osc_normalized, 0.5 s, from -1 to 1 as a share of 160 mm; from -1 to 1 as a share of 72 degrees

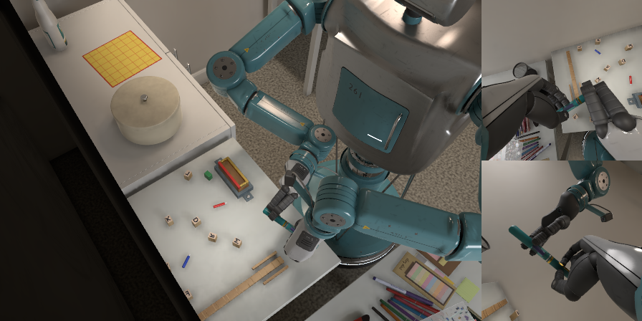R 541 45 203, 85 4 -53, 49 29 82, 3, tips 18 34 106, 19 58 108, 7 46 62. L 513 112 197, -47 -32 -83, -80 -24 55, 8, tips 11 -40 122, 24 -61 126, 7 -64 126. Base. Camera 833 294 1020, -36 -41 -84, -73 68 -2

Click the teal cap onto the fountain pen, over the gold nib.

[0.000, 0.000, 0.000, 0.000, 0.000, 0.000, 0.80, -0.009, -0.060, 0.014, -0.003, 0.065, 0.012, 0.000, -0.003, 0.007, 0.000, 0.000, 0.000, 0.000, 0.000, 0.000, 1.00, 0.000, 0.000, 0.000, 0.000, 0.000, 0.000, 0.000, 0.000, 0.000, 0.000, 0.000, 0.000]
